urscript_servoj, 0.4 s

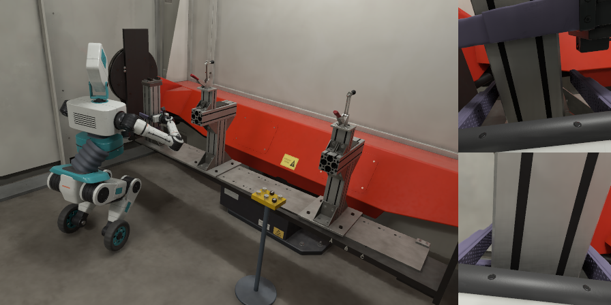R joints 47 45 -50 100 -45 30 -70, 544 -19 221, 33 94 0, 94 -33 0, 128. L joints 46 12 -87 108 -40 -81 -97, 528 -66 130, 98 -20 -3, -20 -98 -1, 128. Torso joints 40. Base. Camera -1537 -1503 1043, 85 33 -41, 39 -92 7
servoj([0.8160, 0.7822, -0.8811, 1.7409, -0.7929, 0.5301, -1.2268]) # right
rq_move(0) # right
servoj([0.8109, 0.2039, -1.5162, 1.8840, -0.6993, -1.4221, -1.6949]) # left
rq_move(0) # left
set_torso([0.040])
set_base([0.000, 0.000, 0.0000])

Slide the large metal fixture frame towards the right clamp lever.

servoj([0.8337, 0.8395, -0.9517, 1.8258, -0.8710, 0.3207, -1.1297]) # right
servoj([0.7198, -0.1264, -1.4749, 1.5918, -0.8570, -1.7835, -1.7427]) # left
set_torso([0.039])
set_base([0.000, 0.000, 0.0003])
